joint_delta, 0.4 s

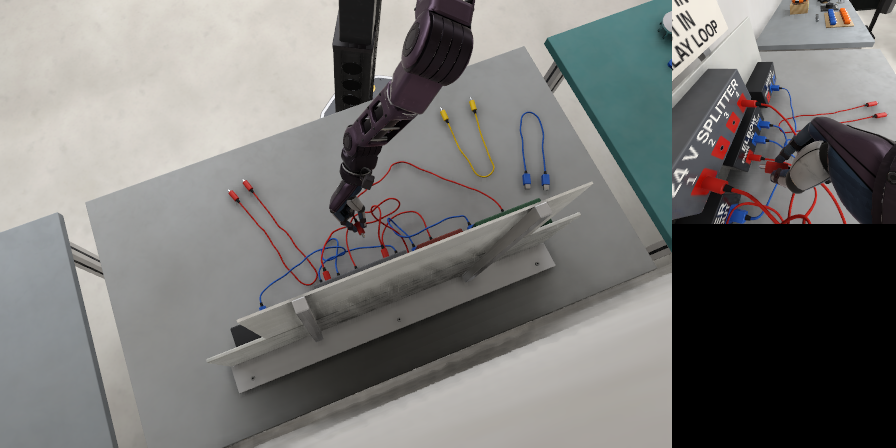R joints 8 91 -120 87 -23 -34 -62, -30 -642 1009, 52 -46 -72, -85 -33 -40, 2, tips 10 27 105, 14 47 106, 6 38 53, -8 36 47, -18 35 43. Torso joints 924. Base. Camera -7 -968 2058, -6 30 -95, 99 15 -2

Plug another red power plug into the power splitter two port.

R462452484336276539720498t504514496i502486495m500500500r500500500l500500500 B500500500
